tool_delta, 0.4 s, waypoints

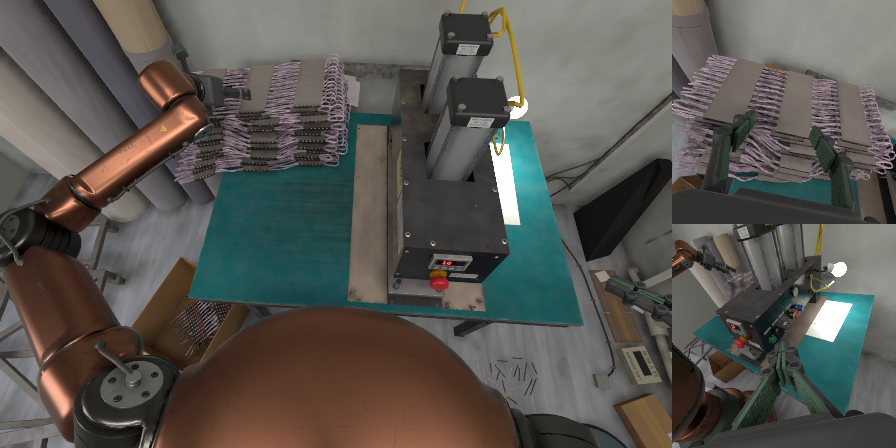R 493 556 162, -51 50 70, 81 0 59, 0. L -285 613 697, 12 69 71, 99 -10 -8, 91. Camera 1637, 0 89 46, 100 0 0

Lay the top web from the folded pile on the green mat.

R500500500500500500501 L536536548499499497500
